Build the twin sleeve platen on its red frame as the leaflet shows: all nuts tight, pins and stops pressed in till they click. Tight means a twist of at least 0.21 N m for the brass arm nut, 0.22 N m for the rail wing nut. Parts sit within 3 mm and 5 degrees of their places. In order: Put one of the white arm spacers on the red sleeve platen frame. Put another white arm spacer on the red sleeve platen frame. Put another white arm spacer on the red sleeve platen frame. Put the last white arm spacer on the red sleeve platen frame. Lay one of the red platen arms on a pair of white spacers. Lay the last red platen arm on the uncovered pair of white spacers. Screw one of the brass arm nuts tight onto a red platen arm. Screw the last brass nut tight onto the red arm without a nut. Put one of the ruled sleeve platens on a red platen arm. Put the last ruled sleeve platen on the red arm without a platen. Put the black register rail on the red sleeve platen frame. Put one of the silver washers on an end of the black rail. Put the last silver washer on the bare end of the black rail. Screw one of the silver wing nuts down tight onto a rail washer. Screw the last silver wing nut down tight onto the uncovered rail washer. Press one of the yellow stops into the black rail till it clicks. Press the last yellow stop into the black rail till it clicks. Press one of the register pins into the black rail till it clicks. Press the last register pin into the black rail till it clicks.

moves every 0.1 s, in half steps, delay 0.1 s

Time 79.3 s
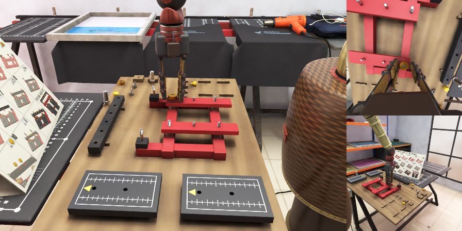C529 R498590447500600500405500467036e558437430

R503498501500432500500
R503496501500474500500
hold
hold
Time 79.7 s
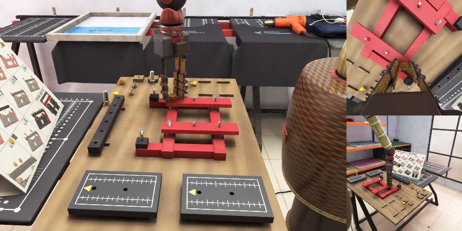C529 R498590447500600500420500440036e558437430

R500496500500454500480
R500496500500416500500
R503498501500434500500
R503498501498474501500
